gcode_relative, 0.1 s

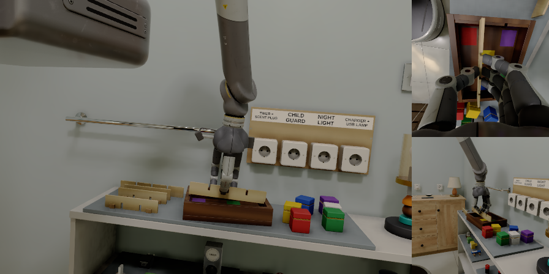R 669 -1 101, 7 10 -99, 90 42 10, 0, tips 0 -12 175, 30 10 177, 0 10 178, -30 10 178. Camera -190 -338 323, 90 43 -9, 43 -90 7

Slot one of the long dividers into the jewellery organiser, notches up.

G91 G1 X0.3 Y-0.8 Z-1.2 A-0.4 B-0.3 C0.3 S0.0
